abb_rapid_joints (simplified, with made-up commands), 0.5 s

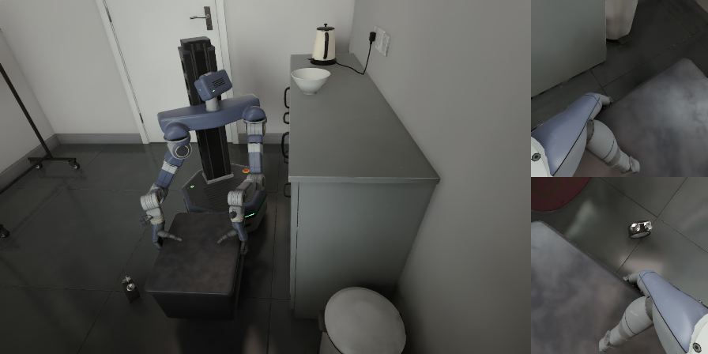R joints 87 36 -64 106 41 -101 111, 426 -378 320, 51 56 -65, -19 -67 -72, 96, tips 15 -12 123, 21 106 124, 4 107 125, -12 107 122, -28 104 102. L joints -28 43 -11 67 3 -82 101, 552 -145 312, 4 -71 -70, -62 -57 54, 96, tips 15 10 123, 21 -109 123, 4 -109 124, -12 -107 121, -28 -104 102. Torso joints 10. Camera 1431 -327 1353, -74 32 -59, 42 91 -4
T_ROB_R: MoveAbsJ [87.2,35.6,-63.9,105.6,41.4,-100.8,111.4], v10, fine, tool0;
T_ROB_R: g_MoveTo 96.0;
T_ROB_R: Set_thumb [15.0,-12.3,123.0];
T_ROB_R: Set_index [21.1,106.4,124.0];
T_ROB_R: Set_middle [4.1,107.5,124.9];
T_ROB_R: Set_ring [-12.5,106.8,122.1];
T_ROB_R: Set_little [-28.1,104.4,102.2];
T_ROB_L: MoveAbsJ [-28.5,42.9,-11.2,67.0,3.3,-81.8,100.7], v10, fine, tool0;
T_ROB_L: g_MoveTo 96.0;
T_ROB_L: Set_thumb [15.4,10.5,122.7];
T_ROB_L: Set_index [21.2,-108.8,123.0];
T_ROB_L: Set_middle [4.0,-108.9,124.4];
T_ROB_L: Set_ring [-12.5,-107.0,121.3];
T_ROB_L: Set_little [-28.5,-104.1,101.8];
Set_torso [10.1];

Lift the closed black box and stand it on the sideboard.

T_ROB_R: MoveAbsJ [87.2,33.8,-64.8,105.2,43.9,-97.8,110.5], v80, fine, tool0;
T_ROB_R: g_MoveTo 89.2;
T_ROB_R: Set_thumb [14.9,-12.0,123.1];
T_ROB_R: Set_index [21.5,79.4,128.9];
T_ROB_R: Set_middle [4.1,75.5,124.8];
T_ROB_R: Set_ring [-12.6,103.8,122.1];
T_ROB_L: MoveAbsJ [-29.4,42.6,-11.8,66.3,6.5,-79.7,100.8], v80, fine, tool0;
T_ROB_L: g_MoveTo 89.2;
T_ROB_L: Set_thumb [14.1,6.4,123.6];
T_ROB_L: Set_index [21.9,-91.8,128.1];
T_ROB_L: Set_middle [4.1,-73.7,124.5];
T_ROB_L: Set_ring [-11.7,-93.0,123.6];
Set_torso [36.8];
